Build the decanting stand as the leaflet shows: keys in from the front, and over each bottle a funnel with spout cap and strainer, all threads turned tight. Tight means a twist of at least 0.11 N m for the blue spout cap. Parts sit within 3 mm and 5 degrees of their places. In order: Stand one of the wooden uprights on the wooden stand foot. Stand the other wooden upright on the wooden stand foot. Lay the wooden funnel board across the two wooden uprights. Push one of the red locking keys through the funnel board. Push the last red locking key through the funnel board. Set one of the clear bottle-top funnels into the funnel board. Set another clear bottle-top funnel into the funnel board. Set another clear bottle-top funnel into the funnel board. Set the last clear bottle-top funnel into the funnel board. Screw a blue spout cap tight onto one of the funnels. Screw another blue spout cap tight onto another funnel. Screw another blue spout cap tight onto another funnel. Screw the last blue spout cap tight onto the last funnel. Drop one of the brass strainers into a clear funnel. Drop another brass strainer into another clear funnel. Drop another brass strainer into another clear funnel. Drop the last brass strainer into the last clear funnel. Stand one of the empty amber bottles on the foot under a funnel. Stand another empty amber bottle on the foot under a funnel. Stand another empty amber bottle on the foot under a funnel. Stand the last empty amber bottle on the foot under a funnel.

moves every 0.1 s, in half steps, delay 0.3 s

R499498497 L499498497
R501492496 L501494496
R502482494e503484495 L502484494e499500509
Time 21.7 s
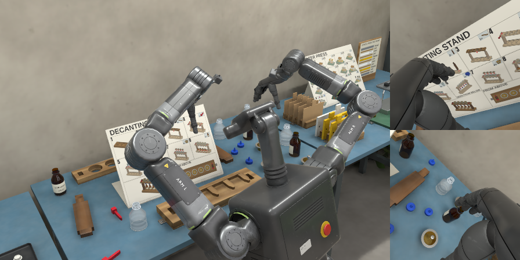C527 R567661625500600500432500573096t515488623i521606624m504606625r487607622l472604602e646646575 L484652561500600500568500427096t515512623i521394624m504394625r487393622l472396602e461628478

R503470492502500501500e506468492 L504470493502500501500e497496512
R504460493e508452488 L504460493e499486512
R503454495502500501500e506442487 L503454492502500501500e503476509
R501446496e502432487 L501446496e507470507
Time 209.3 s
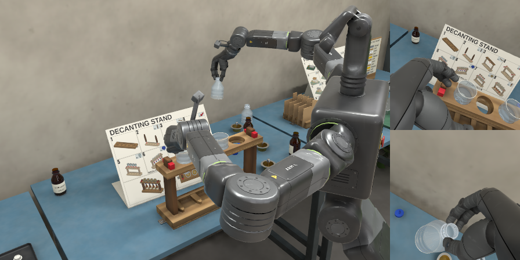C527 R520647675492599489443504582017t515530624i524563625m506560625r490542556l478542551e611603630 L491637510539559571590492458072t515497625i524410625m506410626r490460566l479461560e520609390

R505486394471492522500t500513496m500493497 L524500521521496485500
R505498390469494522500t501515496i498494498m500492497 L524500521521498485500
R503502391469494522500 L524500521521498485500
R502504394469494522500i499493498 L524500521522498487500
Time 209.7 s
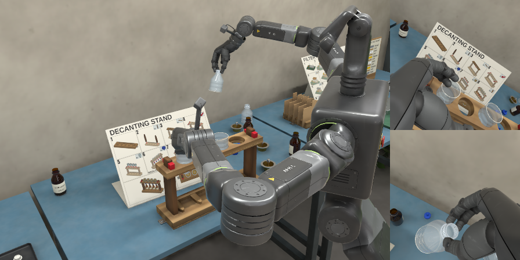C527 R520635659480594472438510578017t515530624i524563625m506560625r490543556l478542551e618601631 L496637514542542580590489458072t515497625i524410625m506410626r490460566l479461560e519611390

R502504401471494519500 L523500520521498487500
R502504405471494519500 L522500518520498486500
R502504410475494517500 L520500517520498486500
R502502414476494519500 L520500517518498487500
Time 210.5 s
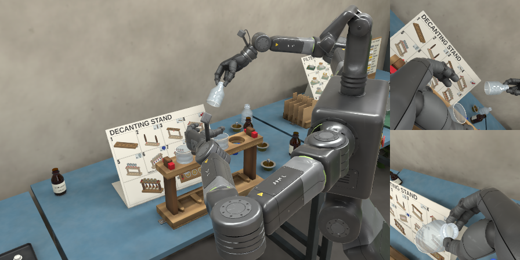C527 R521635617460567437428520567016t515530624i524562625m506560625r490543556l478542551e635610632 L505636523545510589589484456072t515497625i524410625m506410626r490460566l479461560e515624393

R501504390469494522500
R501506390469494522500
R501506399472494521500
R500504415477494516500
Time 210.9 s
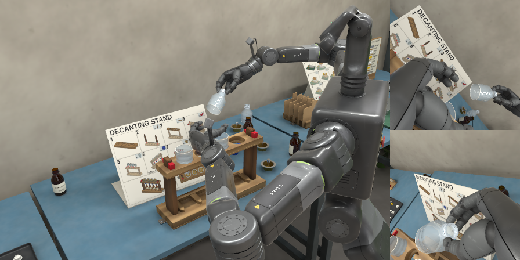C527 R521636595455546423421521558016t515530624i524562625m506560625r490543556l478542551e639613631 L507636526545500589588482456072t515497625i524410625m506410626r490460566l479461560e515634395

R499502427480494514500
R499504431482496513500
R501502435482496513500
R501502439483496511500
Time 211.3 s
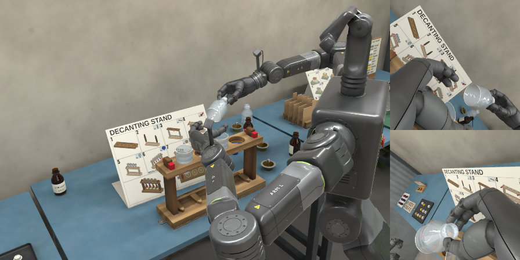C527 R521636575454525415417520551016t515530624i524562625m506560625r490543556l478542551e637615632 L507636526545500589588482456072t515497625i524410625m506410626r490460566l479461560e515634395

R499502445483496511500
R499502445483498511500e473582496
R499502453485498510500e477584489
R501500470
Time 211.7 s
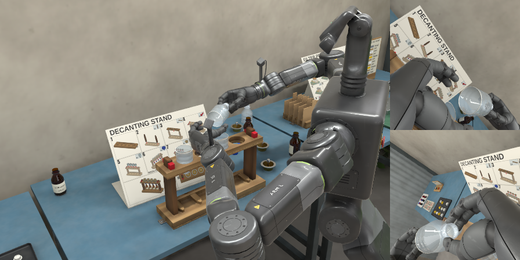C527 R521636561455511411413519546016t515530624i524562625m506560625r490543556l478542551e632624633 L507636526545500589588482456072t515497625i524410625m506410626r490460566l479461560e515634395

R500500491497500504500
hold
R500500500
hold
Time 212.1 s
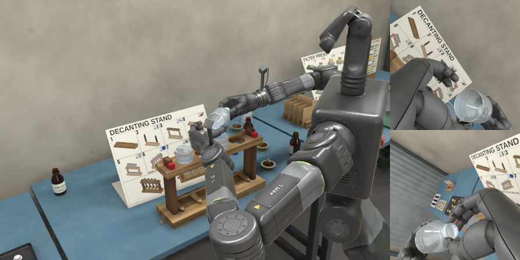C527 R521636553456501410412518543016t515530624i524562625m506560625r490543556l478542551e627638631 L507636526545500589588482456072t515497625i524410625m506410626r490460566l479461560e515634395

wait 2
R498500501 L501500502
hold
R500500500
hold
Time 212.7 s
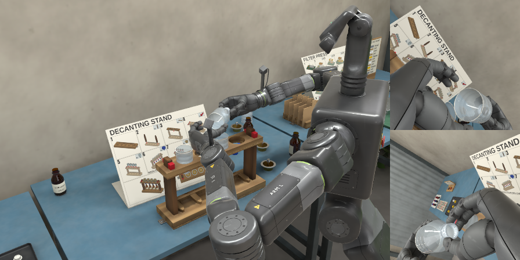C527 R521636553456500410412517543016t515530624i524562625m506560625r490543556l478542551e627639631 L507636526545500589588482456072t515497625i524410625m506410626r490460566l479461560e515634395

hold
L506496517498500501500
L512494532496500502500e476520532
L515494539
L514498533
L510498520
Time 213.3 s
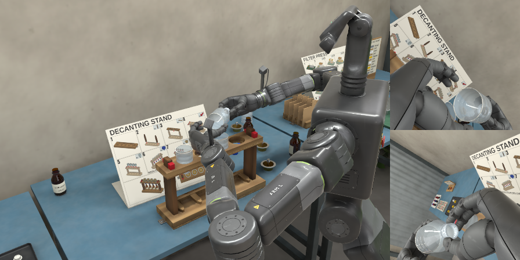C527 R521636553456500410412517543016t515530624i524562625m506560625r490543556l478542551e627639631 L508636527545500589588482456072t515497625i524410625m506410626r490460566l479461560e514634396

hold
hold
L501498497
hold
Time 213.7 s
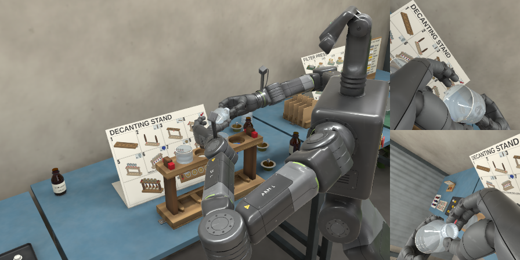C527 R521636554456500410412517543016t515530624i524562625m506560625r490543556l478542551e627639631 L510636533545502589588482456072t515497625i524410625m506410626r490460566l479461560e509639402

hold
Lt500497500i500505500m500505500
hold
Lt500497500m500505500
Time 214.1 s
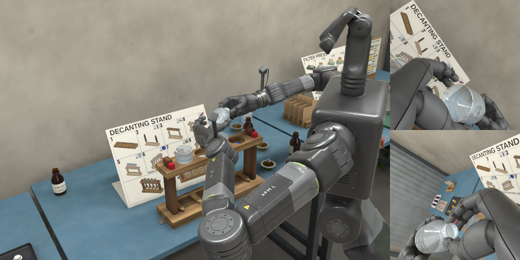C527 R521636553456500410412517543016t515530624i524562625m506560625r490543556l478542551e627639631 L510635533545502589588482456072t515497625i524410625m506410626r490460566l479461560e509639402

Lt500497500i500505500m500505500
Lt500497500i500505500m500505500
Lt500497500i500505500m500505500
Lt500497500i500505500m500506500
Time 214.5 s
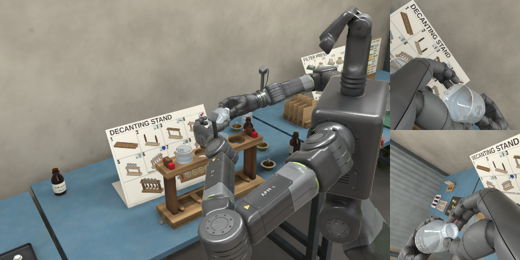C527 R521636554456500410412517543016t515530624i524562625m506560625r490543556l478542551e627639631 L510635533545502589588482456064t515494625i524414625m506415626r490460566l479461560e509639402

Lt500497500i500505500m500506500
Lt500496500i500505500m500506500
Lt500501500i500505500m500500499
Lt500499500i500501500m500502499
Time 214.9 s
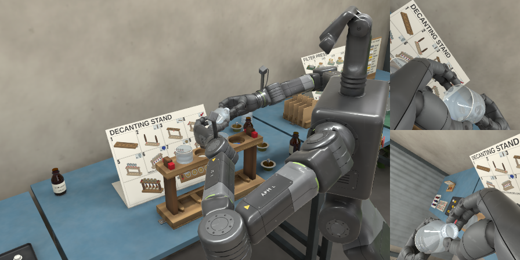C527 R521636554456500410412517543016t515530624i524562625m506560625r490543556l478542551e627639631 L510635533545502589588482456054t515491625i524421626m506422626r490460566l479461560e509639402

Lt501493500i499502500m500504499r500500499l500500499
Lt501487499i499504499m500507499r500500497l501500497
Lt501486499i499506499
Lt500486498i499508499m500508498r500500497l501499497
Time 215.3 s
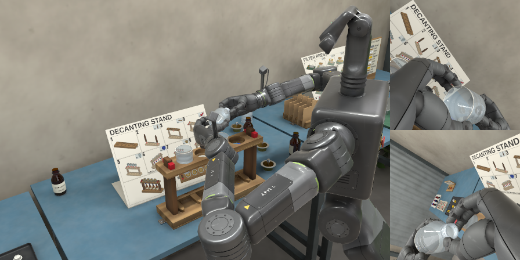C527 R521636553456500410412517543016t515530624i524562625m506560625r490543556l478542551e627639631 L510635533545502589588482456052t515491625i524424626m506424625r490460566l479461560e509639402

Lm500509498r500500497l501500497
Lr500500497l500500498
Li500507499r500500497l500500498
hold
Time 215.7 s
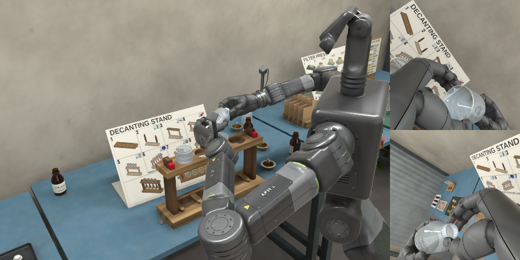C527 R521636553456500410412517543016t515530624i524562625m506560625r490543556l478542551e627639631 L510635533545502589588482456049t515488624i524424625m506425625r490460563l479461556e509639402

Rt500507498i499497499m500496498 Lr500499497l500499498
Rt501500500i500501500m500499500
Rt500499500m500501500
Rt500499500i500502500m500502500 Lt501486499r499499498l500499499
Rt500499500i500502500m500503500
Rt500498500i500503500m500503500
Rt500492500i500509501m500510500r500499504l501498502 Lr500499499l500499499
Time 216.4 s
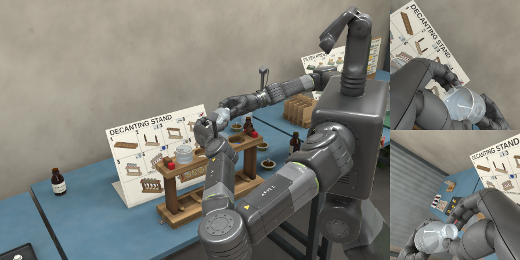C527 R521636553456500410412517543019t515528625i524563625m506561626r490543556l478542551e627639631 L510635533545502589588482456049t515489624i524425626m506425625r490459558l479460553e509639402

Rt500489499i500509500m500511499l500499503
Rt500493500m500509500r500498507l501498506
Rt500498500i500503500l500500504
Rr500501503l500500502
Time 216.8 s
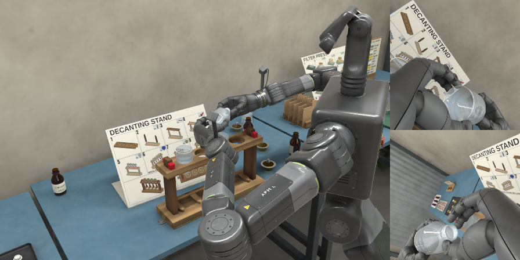C527 R521636554456500410412517543031t515523625i524570625m506568626r490542558l478541552e627639631 L511635533545502589588482456049t515489624i524425626m506426625r490458556l478458551e509639402

Rr500500502l500500502
R505498511r500500502 L492500506495498507500
R515498530 L477504516488496520500
R520500544505500497500l501500501 L468506521483496529500
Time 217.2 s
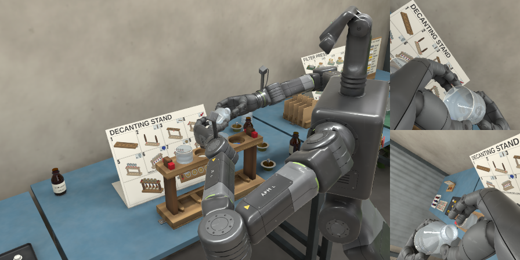C527 R521636554456500410412517543041t515519624i524574625m506574626r490541563l478540557e627639631 L511635533545502589588482456049t515490624i524425626m506426625r490458556l478458551e509639402

R516500546512498496500r500499501e539448503 L470506520484498526500
R512498541517498494500e530440503 L473504518485498523500
R508496538520498495500l500499501 L475504517487498522500
R505496536521500494500 L477506516485498523500
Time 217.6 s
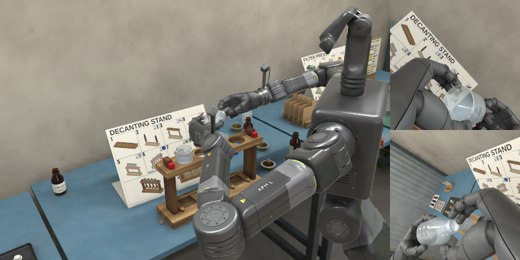C527 R524637560456503410412517544041t515519624i524574625m506574626r490541565l478540559e632634631 L506637536542515590591491459049t515490624i524425626m506426625r490458556l478458551e507636405

R503496532523500493500 L477506516484500522500
R503496532527498491500 L477504516480502523500
R503496537532496488500 L476506519478504527500e481458530
R504498538534496487500 L479506520475504530500e481452530
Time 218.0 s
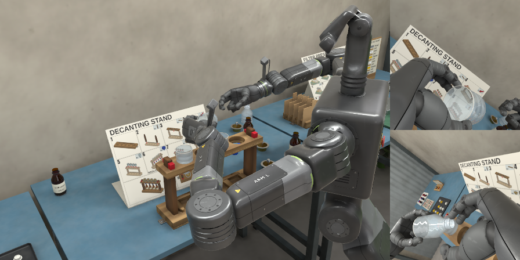C527 R525637568457517411412515545041t515519624i524574625m506574626r490540566l478539560e638622632 L500639540537531587592502460049t515490624i524425626m506426625r490458556l478458551e503632410

R504498538535496489500 L480506519475508530500e483450533
R504496538535496489500 L484506517474510529500e486446530
R505496540536496486500 L488506515473512527500e487448531
R504492538534496487500e494488501 L491500513473514527500e491446531
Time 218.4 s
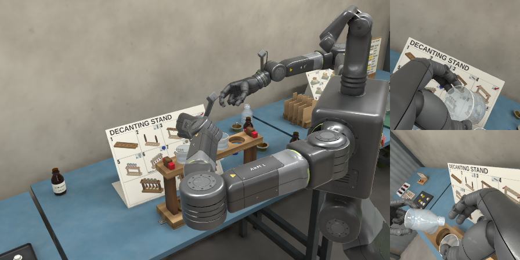C527 R526637576461539417412512546041t515519624i524574625m506574626r490540566l478539560e640617631 L496641544532551580589513456049t515490624i524425626m506426625r490458556l478458551e499623415

R502498539535498489500e491486500 L494506510473516527500e495444534
R501498538535498489500 L496502509475518526500e497446530
R502496539535496489500 L500500509474520524500
R504498538536496487500 L504498507475522522500
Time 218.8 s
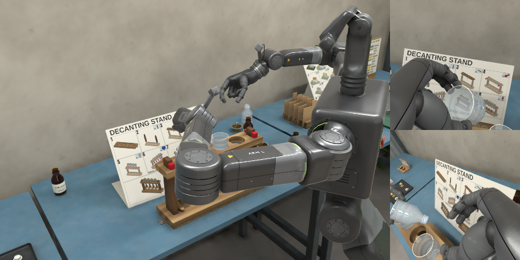C527 R527638585468562428412508546041t515519624i524574625m506574626r490540566l478539560e639615631 L493644547527571565581520445049t515490624i524425626m506426625r490458556l478458551e497613422

R503498537535498489500 L505498506477524521500
R502498535535498489500 L506496504478526522500
R501498533532496488500 L508494503478528522500
R501498524524498490500 L512494501479528520500
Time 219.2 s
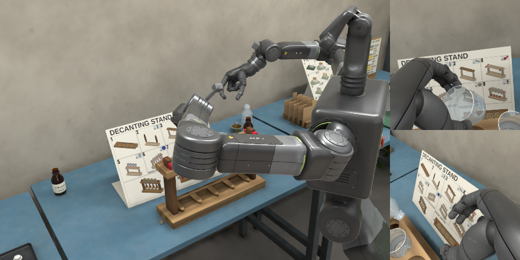C527 R527639594475580445411504545041t515519624i524574625m506574626r490540566l478539560e637612631 L492645548522585548568521430049t515490624i524425626m506426625r490458556l478458551e496602428

R501498511 L513494500479528520500
R503498501504500500500 L513492500479530520500
L515490499479532517500
L514488497481532516500
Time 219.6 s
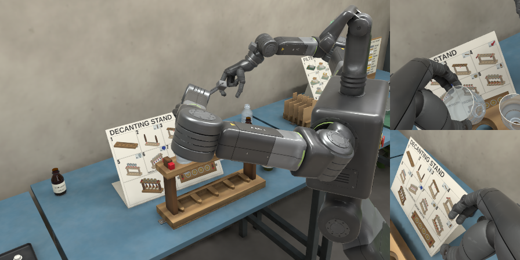C527 R528639601482591462410501544041t515519624i524574625m506574626r490540566l478539560e634609632 L494645548516594529550518415049t515490624i524425626m506426625r490458556l478458551e497595434

L516488496483532515500
L518490495483532515500
L518492495483534515500e501490524
L513506495486528512500
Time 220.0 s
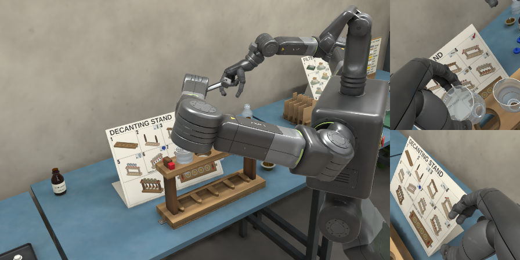C527 R528639601481591462410500544041t515519624i524574625m506574626r490540566l478539560e634609632 L496643548509599513528510405049t515490624i524425626m506426625r490458556l478458551e497592439

L510526497493516508500
L504534496
hold
L498504496500500500500
